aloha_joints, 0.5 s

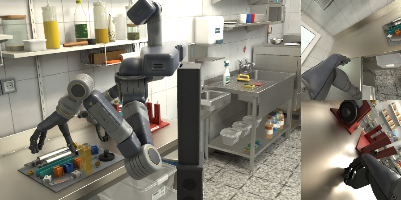R joints 40 66 -112 36 64 -86 124, 462 -475 19, -16 7 -98, -47 -88 2, 24, tips 16 25 126, 22 64 126, 4 63 127, -12 74 122, -27 76 109. L joints 107 57 -41 116 79 -108 -11, 282 459 363, 0 0 -100, -100 0 0, 96, tips 15 12 123, 21 -106 124, 4 -106 125, -13 -107 122, -28 -104 102. Torso joints 785. Base. Camera -210 1326 768, 19 -95 -26, -98 -19 -3
[1.862, 0.997, -0.715, 2.016, 1.387, -1.881, -0.187, 1.00, 0.015, 0.012, 0.123, 0.021, -0.106, 0.124, 0.004, -0.106, 0.125, -0.013, -0.107, 0.122, -0.028, -0.104, 0.102, 0.699, 1.148, -1.947, 0.628, 1.110, -1.509, 2.164, 0.25, 0.016, 0.025, 0.126, 0.022, 0.064, 0.126, 0.004, 0.063, 0.127, -0.012, 0.074, 0.122, -0.027, 0.076, 0.109, 0.785, 0.000, 0.000, 0.000]

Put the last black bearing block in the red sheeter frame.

[1.863, 0.997, -0.714, 2.016, 1.388, -1.882, -0.188, 1.00, 0.015, 0.012, 0.123, 0.021, -0.106, 0.124, 0.004, -0.106, 0.125, -0.013, -0.107, 0.122, -0.028, -0.104, 0.102, 0.742, 1.189, -1.939, 0.719, 1.104, -1.557, 2.186, 0.09, 0.018, 0.048, 0.119, 0.021, 0.057, 0.124, 0.005, 0.051, 0.121, -0.013, 0.074, 0.122, -0.027, 0.076, 0.109, 0.785, 0.000, 0.000, 0.000]
